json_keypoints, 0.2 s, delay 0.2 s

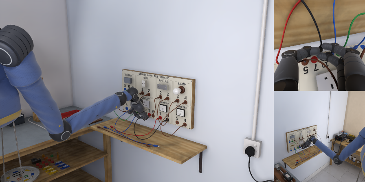R 974 -487 924, 59 -5 -80, 45 85 28, 0, tips 0 -10 158, 15 16 162, -15 3 157. Base. Camera -832 -1059 1577, 92 31 -24, 32 -95 -1
{"arm": {"points": [902.9, -480.5, 1020.1, 969.4, -495.1, 920.8, 978.5, -478.1, 926.4], "thumb": [0.0, -9.8, 158.2], "index": [15.2, 15.7, 162.0], "middle": [-15.2, 2.5, 157.2]}, "base": [0.0, 0.0, 0.000]}

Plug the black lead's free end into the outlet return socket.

{"arm": {"points": [919.6, -481.7, 1033.5, 986.3, -496.4, 934.3, 995.1, -479.4, 939.8], "thumb": [0.0, -0.5, 152.7], "index": [15.2, 2.4, 155.7], "middle": [-15.2, -0.5, 155.7]}}
